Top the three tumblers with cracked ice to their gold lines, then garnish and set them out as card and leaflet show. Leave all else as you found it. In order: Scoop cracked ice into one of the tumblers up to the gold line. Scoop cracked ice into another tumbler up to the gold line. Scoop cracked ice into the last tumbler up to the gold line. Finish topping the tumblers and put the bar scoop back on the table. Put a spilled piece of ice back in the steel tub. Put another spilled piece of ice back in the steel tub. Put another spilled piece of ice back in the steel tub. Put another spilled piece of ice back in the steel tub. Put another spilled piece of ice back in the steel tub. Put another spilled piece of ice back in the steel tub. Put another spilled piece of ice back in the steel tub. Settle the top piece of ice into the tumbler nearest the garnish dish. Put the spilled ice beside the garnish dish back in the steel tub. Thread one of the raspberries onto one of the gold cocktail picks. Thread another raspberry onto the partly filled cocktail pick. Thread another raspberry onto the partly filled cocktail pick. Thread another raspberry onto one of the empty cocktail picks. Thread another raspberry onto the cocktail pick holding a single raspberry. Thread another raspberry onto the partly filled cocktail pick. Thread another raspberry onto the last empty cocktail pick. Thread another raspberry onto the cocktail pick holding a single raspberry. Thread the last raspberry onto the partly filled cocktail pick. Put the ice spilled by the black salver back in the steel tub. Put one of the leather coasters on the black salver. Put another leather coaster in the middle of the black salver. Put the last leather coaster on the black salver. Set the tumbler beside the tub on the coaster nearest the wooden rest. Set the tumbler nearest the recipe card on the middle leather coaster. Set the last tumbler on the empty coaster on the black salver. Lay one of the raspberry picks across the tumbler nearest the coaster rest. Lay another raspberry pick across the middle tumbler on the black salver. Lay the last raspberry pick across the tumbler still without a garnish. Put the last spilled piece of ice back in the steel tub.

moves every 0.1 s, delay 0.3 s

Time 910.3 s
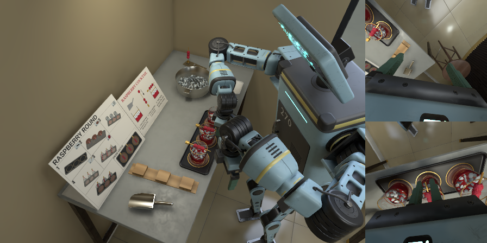C547 R546754465495600502460500408020e544684539 L537698373500600500520500402110e589655318

R495469496500494499500e499480498
R486464496500490499500
R479461496500487499500
R475459497500485498500
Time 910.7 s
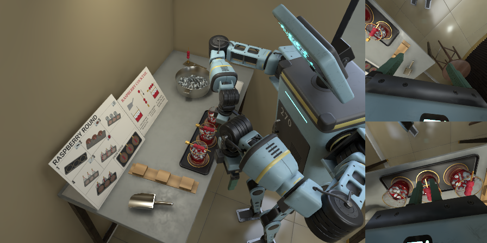C547 R546746464495600502463500407020e544681539 L537698373500600500520500402110e589655318

R474458496500484498500
R474458496499484498500
R474458496500485498500e500481493
R474459497500485499500e499480490
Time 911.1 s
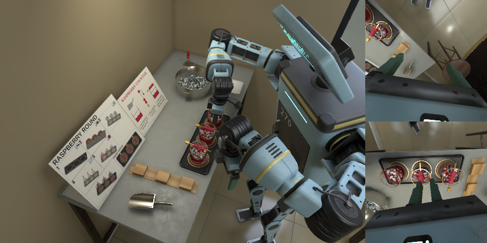C547 R536728462496600501483500401020e544672539 L537698373500600500520500402110e589655318

R475460496500485499500
R477464497500486498500
R482471498500489499500
R489482499500493500500
